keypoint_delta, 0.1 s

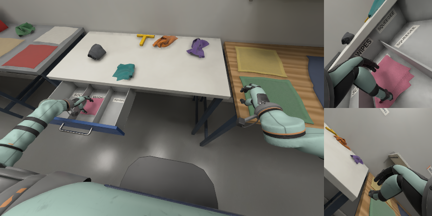R 329 377 271, 10 82 57, 13 -58 81, 25, tips 12 21 104, 18 58 105, 3 58 105. L -491 582 357, 1 100 8, -17 8 -98, 70, tips 12 2 105, 18 -81 105, 3 -80 105. Base. Head 10 50. Camera 1305, -3 87 50, 100 3 0

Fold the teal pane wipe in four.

R500500500500503496501497504t500500500i500500500m500499500 L501487499498500493500499506t501503500i500496500m500496500
